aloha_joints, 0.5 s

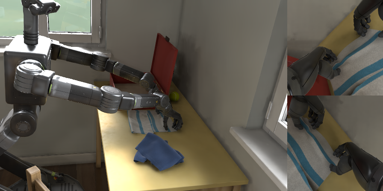R joints 80 11 -92 40 76 -40 14, 707 -85 15, 0 0 -100, 94 35 0, 35, tips 15 24 124, 21 73 125, 4 75 125, -13 72 122, -28 74 109. L joints 78 10 -84 42 56 -47 35, 707 81 15, 1 0 -100, -99 15 -1, 33, tips 15 -26 123, 21 -73 125, 4 -75 125, -13 -72 122, -28 -75 109. Torso joints 247. Base. Camera 225 -1331 818, 22 88 -43, 97 -21 8
[1.353, 0.167, -1.472, 0.741, 0.975, -0.814, 0.602, 0.35, 0.015, -0.026, 0.123, 0.021, -0.073, 0.125, 0.004, -0.075, 0.125, -0.013, -0.072, 0.122, -0.028, -0.075, 0.109, 1.405, 0.187, -1.607, 0.690, 1.328, -0.696, 0.249, 0.36, 0.015, 0.024, 0.124, 0.021, 0.073, 0.125, 0.004, 0.075, 0.125, -0.013, 0.072, 0.122, -0.028, 0.074, 0.109, 0.247, 0.000, 0.000, 0.000]

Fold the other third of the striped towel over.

[1.346, 0.166, -1.471, 0.734, 0.984, -0.815, 0.592, 0.03, 0.016, -0.041, 0.120, 0.021, -0.059, 0.123, 0.004, -0.063, 0.123, -0.013, -0.063, 0.122, -0.028, -0.065, 0.109, 1.399, 0.186, -1.611, 0.688, 1.328, -0.701, 0.248, 0.04, 0.016, 0.041, 0.120, 0.021, 0.059, 0.123, 0.004, 0.064, 0.124, -0.013, 0.062, 0.122, -0.028, 0.064, 0.109, 0.247, 0.000, 0.000, 0.000]
